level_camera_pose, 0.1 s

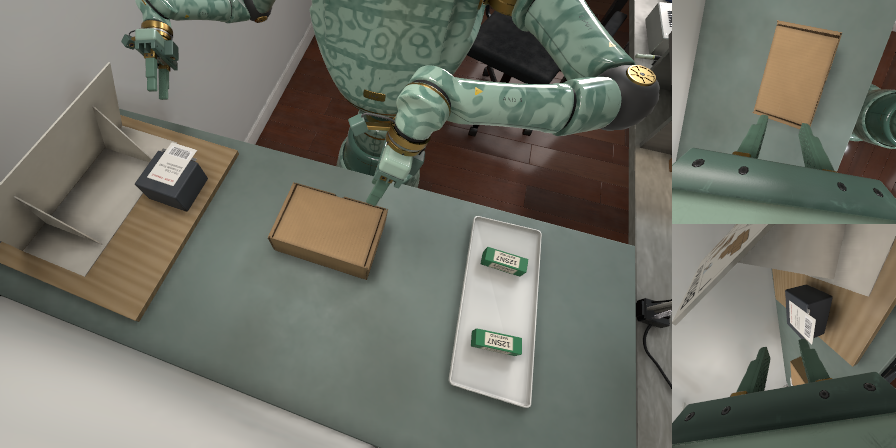R -452 621 661, 1 40 -92, -1 92 40, 41. L 55 595 358, -32 93 -17, 25 26 93, 44. Base. Camera 820, -3 90 43, 100 4 0
R387655415501540408499592540041 L514649339468593483525526593044 B500500500

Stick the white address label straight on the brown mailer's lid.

R388664411500540408500592540041
